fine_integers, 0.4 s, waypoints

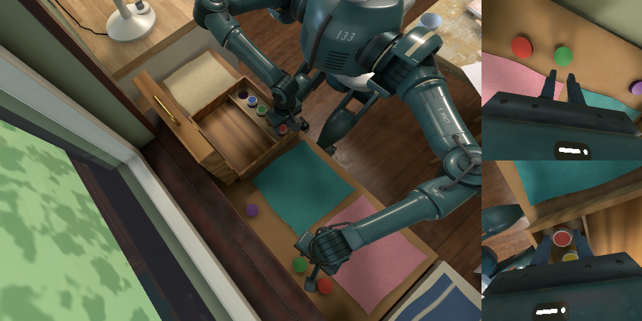R 322 60 62, 0 6 -100, 99 -11 0, 43. L 558 420 65, 16 4 -99, 17 -99 -1, 22. Base. Camera 635 324 829, -14 -33 -93, -77 63 -10
32231,5957,6155,-23077,-20694,-630,4281,55787,41967,6544,-30982,-2639,-2605,2184,0,0,0

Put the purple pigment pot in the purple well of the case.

32365,5866,9839,-23126,-20644,-629,4281,55787,41968,6547,-30984,-2640,-2602,2184,-12,-6,1
